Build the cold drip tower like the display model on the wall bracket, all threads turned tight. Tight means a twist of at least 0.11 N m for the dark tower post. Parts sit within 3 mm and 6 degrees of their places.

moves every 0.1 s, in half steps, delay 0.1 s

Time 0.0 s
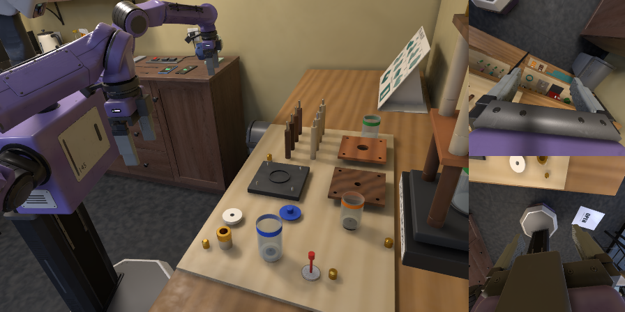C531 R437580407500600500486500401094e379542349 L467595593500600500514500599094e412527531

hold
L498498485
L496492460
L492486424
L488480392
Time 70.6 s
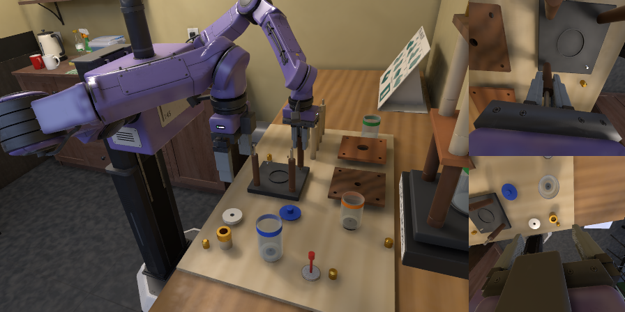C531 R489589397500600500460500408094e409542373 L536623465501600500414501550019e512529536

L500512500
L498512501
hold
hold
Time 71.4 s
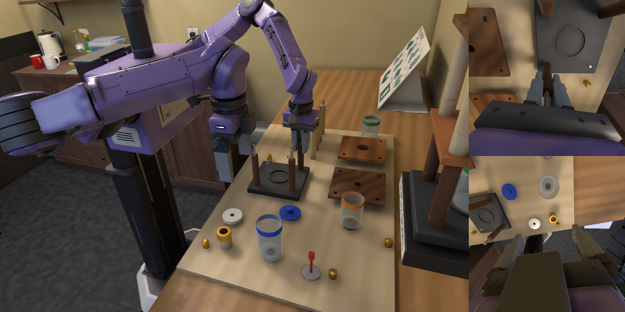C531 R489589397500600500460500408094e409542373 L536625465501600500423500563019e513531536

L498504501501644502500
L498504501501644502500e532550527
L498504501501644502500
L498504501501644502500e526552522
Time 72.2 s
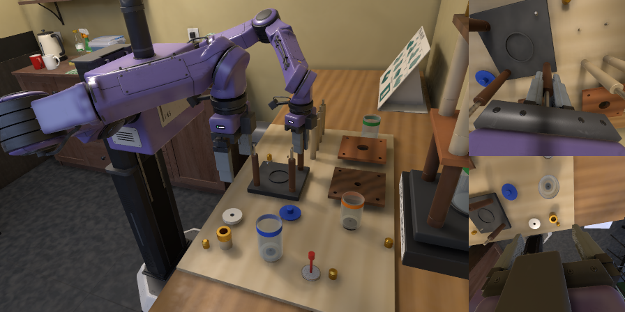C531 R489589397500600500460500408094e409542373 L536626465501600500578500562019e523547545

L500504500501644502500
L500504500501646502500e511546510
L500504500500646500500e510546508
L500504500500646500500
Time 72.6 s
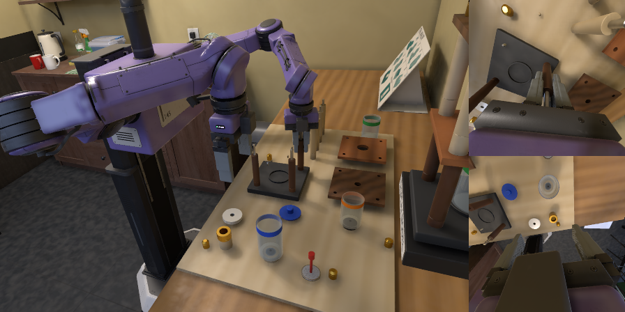C531 R489589398500600500460500408094e409542373 L536626466500600500597500478019e525555547

L500504500500644500500e507548507
L500504500500644500500
L500504500500646500500e504546507
L500504500500646500500
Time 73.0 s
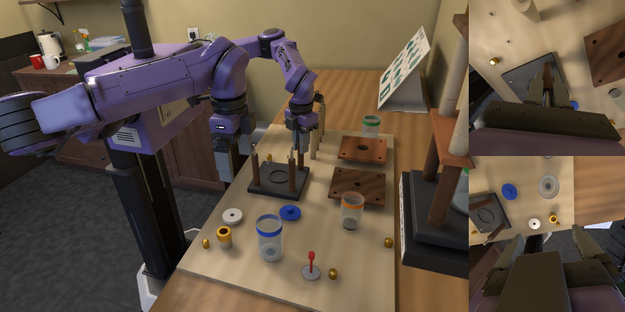C531 R489589397500600500460500408094e409542373 L536626465500600500543500410019e527563549

L500504500500646500500e503542501
L500504500500644500500e500546500
L500504500500644500500
L500504500500644500500e498544501
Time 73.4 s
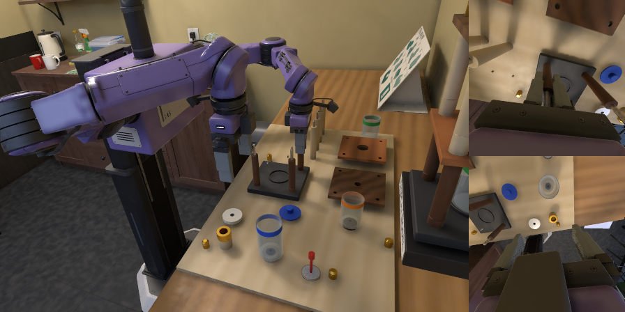C531 R489589397500600500460500408094e409542373 L536626465500600500456500410019e527570549

L500504500500646500500
L500504500501646502500e496542498
L500504500500646500500e495542496
L500504500500644500500e493546493
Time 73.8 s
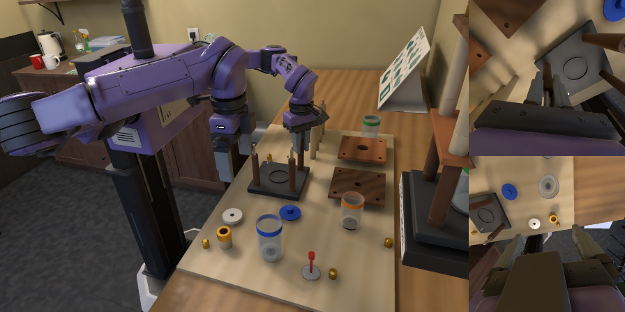C531 R489589397500600500460500408094e409543373 L536626465500600500402500479019e527576549

L500504500500636500500
L500504500500596500500
hold
hold
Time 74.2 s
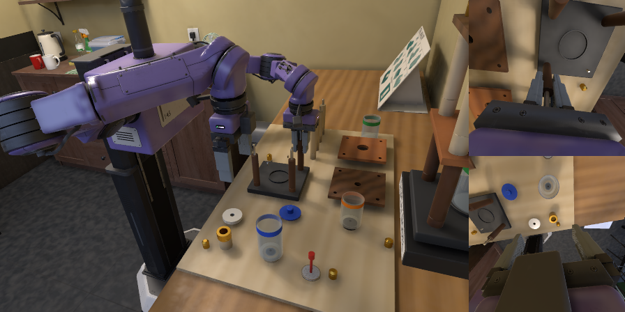C531 R489589398500600500460500408094e409542373 L536626465500600500413500549019e526583548

hold
hold
L500500500
hold
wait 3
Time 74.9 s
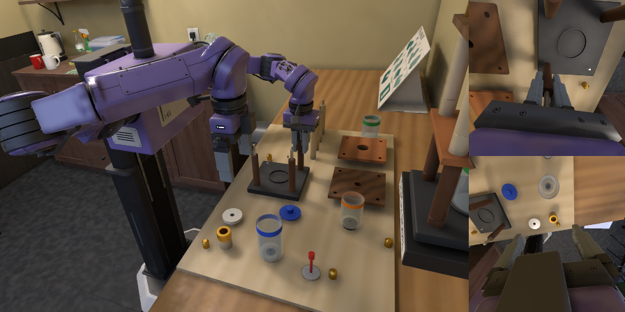C531 R489589397500600500460500408094e409542373 L536626465500600500414500551019e526583548

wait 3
L500502500500500500513
L500502500501492502500
L500502500501452502500
L500500500500404500500e505474504
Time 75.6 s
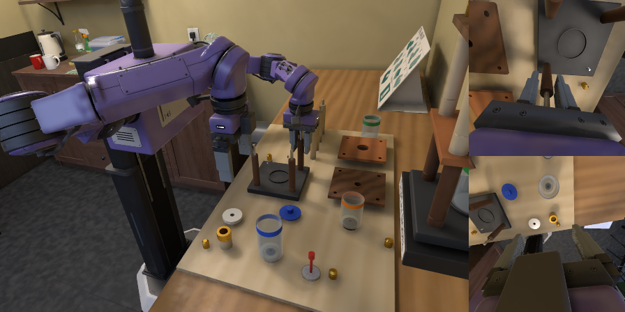C531 R489589397500600500460500408094e409542373 L536626465500600500412500548032e526583548

L500500500502370499500
L498500501502360499500e504466507
L500500500500356500500
L500500500499356498500e503464505
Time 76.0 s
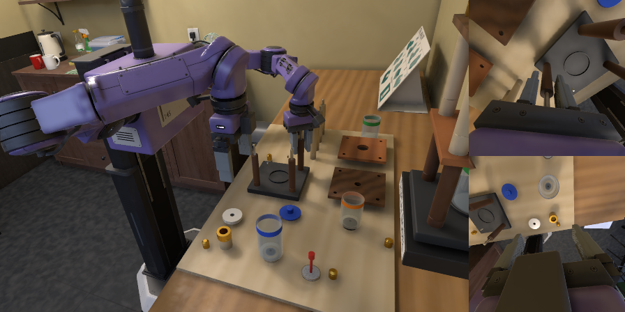C531 R489589397500600500460500408094e409542373 L536626465500600501404500473032e526577548

L500500500499356498500
L500500500502358499500e501466497
L500498500500358500500
L500500500500358500500e499466498
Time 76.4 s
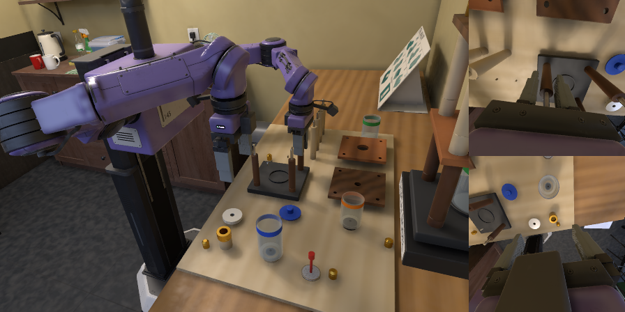C531 R489589397500600500460500408094e409542373 L536626465500600501461500408032e527570549

L500500500500356500500
L498500501500356500500e497462499
L500498500502356499500
L498500501502358499500e495460492
